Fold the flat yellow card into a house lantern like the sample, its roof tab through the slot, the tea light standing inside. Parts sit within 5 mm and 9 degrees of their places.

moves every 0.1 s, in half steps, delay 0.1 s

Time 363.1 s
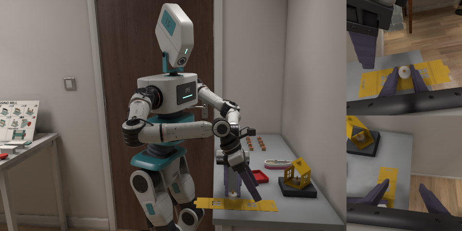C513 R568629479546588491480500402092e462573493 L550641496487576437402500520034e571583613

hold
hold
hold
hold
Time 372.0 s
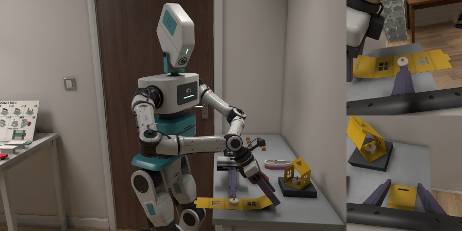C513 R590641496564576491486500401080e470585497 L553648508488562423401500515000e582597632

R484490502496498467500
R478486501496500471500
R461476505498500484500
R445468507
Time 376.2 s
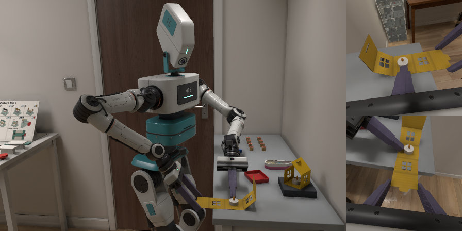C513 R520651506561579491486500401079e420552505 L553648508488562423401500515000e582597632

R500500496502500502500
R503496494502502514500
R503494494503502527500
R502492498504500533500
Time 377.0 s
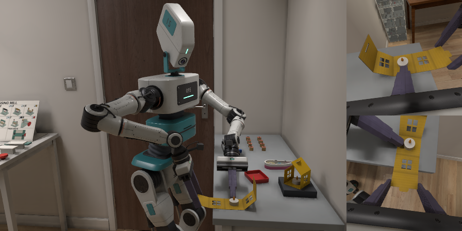C513 R520647506528596496486500401079e429562500 L553648508488562423401500515000e582597632

R508492499506500533500
R510492499506500533500
R512492500506500531500e579538484
R512492498506500531500e584526486
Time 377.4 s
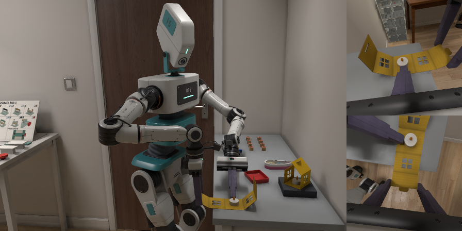C513 R521645506501600500486500401080e445573496 L553648508488562423401500515000e582597632

R514488498504500531500e582528492
R527480495503500523500e579520496
R543472493502500512500
R558468491
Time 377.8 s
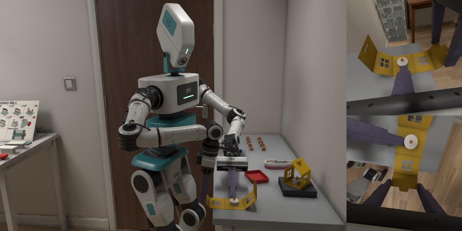C513 R525641505483598503486500401079e462577494 L553648508488562423401500515000e582597632

R568470490499500494500
R576480489498500486507
R578490488498500482500
R580496488499500478500
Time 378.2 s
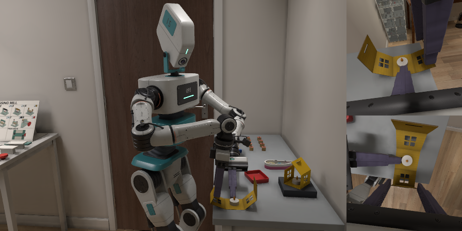C513 R540636503490599502486500401080e473577495 L553648508488562423401500515000e582597632

R580496488497500475500
R576490489497500477500
R566488490498500484517
R539492493501500490500
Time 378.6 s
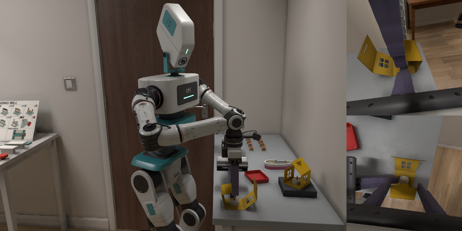C513 R556634501505600499486499401097e479578496 L553648508488562423401500515000e582597632

R515498496
R502500498500500498500
hold
hold
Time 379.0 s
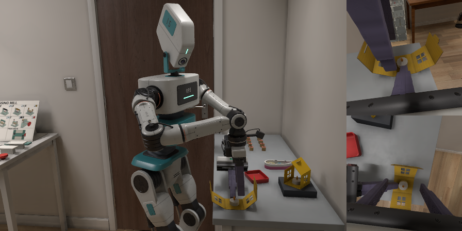C513 R558633501507600499486500401097e480578496 L553648508488562423401500515000e582597632

R482502500498500488497
R464502501497500475500
R451500504498498471500
R451500506498498469500
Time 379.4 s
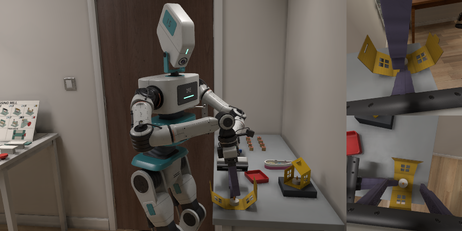C513 R552633501521598497486500401094e464577494 L553648508488562423401500515000e582597632

R451500506496500467500
R449498506496500467500
R449496506496498467500
R451498506498498468500
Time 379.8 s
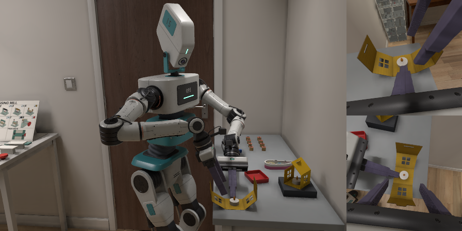C513 R540632503545589493487499401094e436567497 L553648508488562423401500515000e582597632

R455498506498498469500
R459496505497498473500
R475496503500500484500
R494500501501500494500
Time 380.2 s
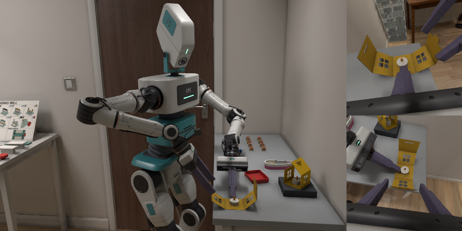C513 R532631504561579492487500401094e421551504 L553648508488562423401500515000e582597632

hold
R502502500500500500482
hold
hold
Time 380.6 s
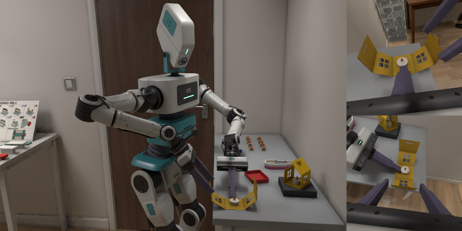C513 R532632504561579492487500401086e421551505 L553648508488562423401500515000e582597632

hold
R502502496502500502500
R509500495502500512500
R517500494503500525500
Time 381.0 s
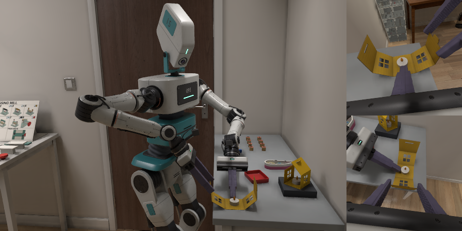C513 R533631504558581493487500401079e422553503 L553648508488562423401500515000e582597632

R521500495504500531500
R523498495504500533500
R529496494504500533500
R537496493504500533500
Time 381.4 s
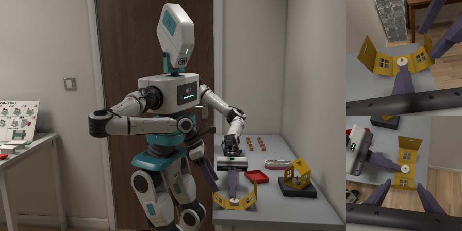C513 R537631504537593495487500401080e438569497 L553648508488562423401500515000e582597632

R545498492504500533500
R550500490504500531500
R556504491505500525500
R560510491503498521500
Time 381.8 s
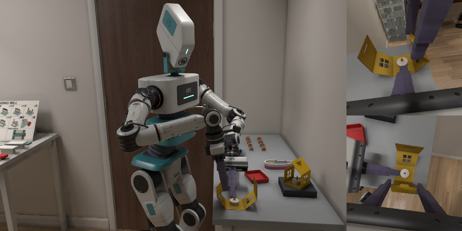C513 R548630502515599498487500401080e464579495 L553648508488562423401500515000e582597632

R562516492500500514500
R556518491501500508500
R533514494501500504500
hold
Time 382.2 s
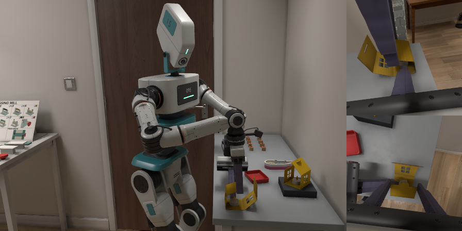C513 R558633501506600499487499401079e481580497 L553648508488562423401500515000e582597632

R502504498
hold
R500504498500500500518
hold
